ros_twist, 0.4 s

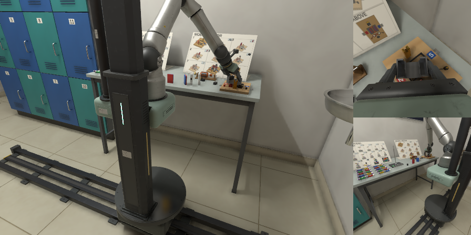R 545 -327 822, 55 -38 -74, -57 -82 0, 80. Base. Camera -733 -447 1141, 83 33 -44, 38 -92 2

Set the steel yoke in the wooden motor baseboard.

twist: {linear: {x: 0.000, y: 0.000, z: 0.051}, angular: {x: 0.00, y: 0.00, z: 0.00}}
gripper: {position: 0.069}
cmd_vel: {linear: {x: 0.000, y: 0.000}, angular: {z: 0.000}}
